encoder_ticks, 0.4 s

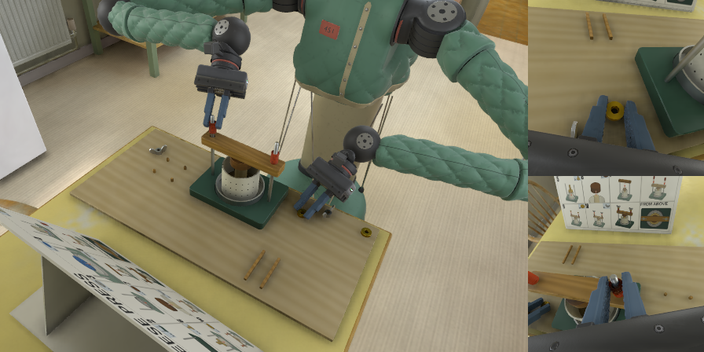R joints 76 48 -70 132 -139 76 62, 716 -79 193, 76 29 -59, 36 -93 0, 17. L joints 63 59 -78 135 -156 63 66, 685 161 26, 76 -27 -60, -34 -94 0, 23. Torso joints 550. Base. Camera 1281 327 704, -65 -31 -69, -50 86 9
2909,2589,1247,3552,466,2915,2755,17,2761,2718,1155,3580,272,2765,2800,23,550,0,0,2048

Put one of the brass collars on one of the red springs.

2899,2590,1243,3551,455,2908,2755,11,2762,2718,1155,3580,274,2765,2800,16,550,0,0,2048
